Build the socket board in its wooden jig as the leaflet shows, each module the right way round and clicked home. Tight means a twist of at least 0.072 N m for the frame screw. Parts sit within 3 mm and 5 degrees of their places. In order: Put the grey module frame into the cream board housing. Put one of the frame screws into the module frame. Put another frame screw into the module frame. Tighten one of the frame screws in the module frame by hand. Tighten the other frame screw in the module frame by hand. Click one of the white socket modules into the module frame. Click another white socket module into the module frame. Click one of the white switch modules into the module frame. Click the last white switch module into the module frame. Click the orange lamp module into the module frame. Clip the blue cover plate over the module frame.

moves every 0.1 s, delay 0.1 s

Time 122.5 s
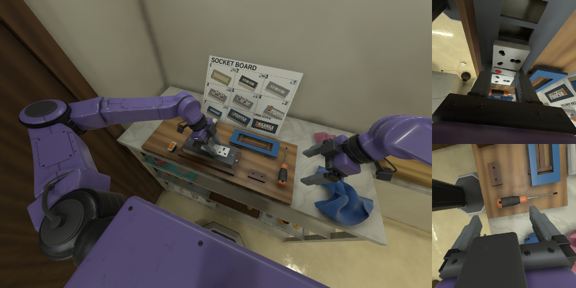C555 R570605300465593514539500592094e625546217 L500626332545587481539500592044e397567315 E522555

hold
L501500500500500500510
L501500500500500500508
hold
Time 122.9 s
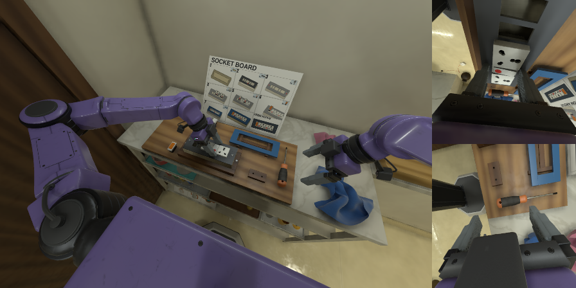C555 R570605300465593514539500592094e625546217 L500626332545587482539499592054e397567315 E522555

hold
L499493500
L500480500501500500500
L499473510503501505500
L497475527507502513500
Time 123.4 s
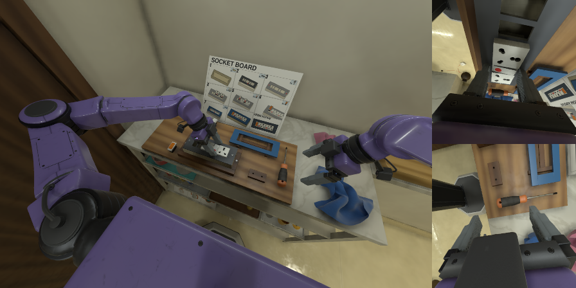C555 R570605300465593514539500592094e625546217 L500624332545587482539499592052e396566315 E522555

L495484553513503526500
L492493580519504539500
L490501599523505548504
L489507608524505552500
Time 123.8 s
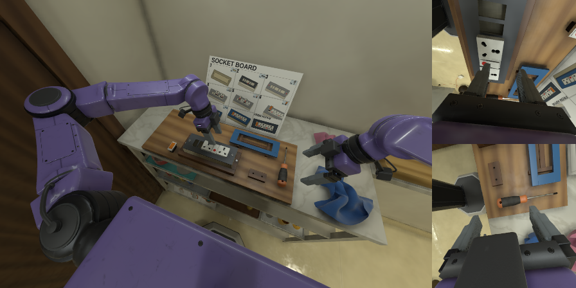C555 R570605300466593514539500592094e625546217 L499619344527596490542498591052e406559321 E522555

L489514597522504548500
L491523574518503537500
L494525547513502524500
L496520525
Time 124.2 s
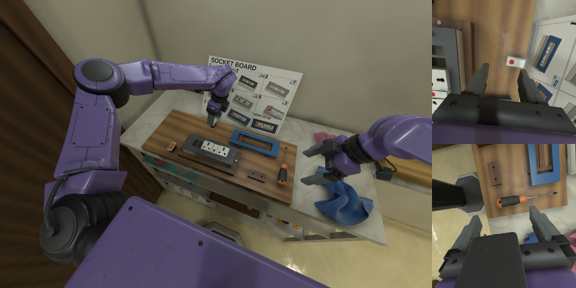C555 R570605300465593514539500592094e625546217 L496622373478597511547500588056e436549329 E522555

hold
hold
hold
hold
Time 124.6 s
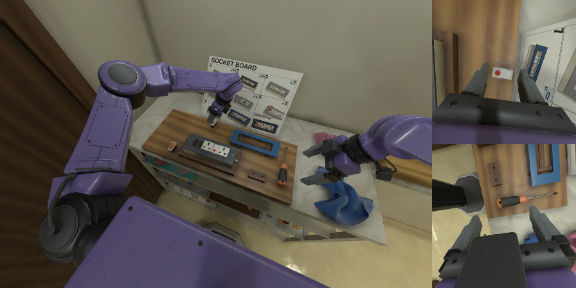C555 R570605300465593514539500592094e625546217 L495627380468593518548500588056e444551329 E522555

L499503500
L499507501
L498513501499499500500
L498519501
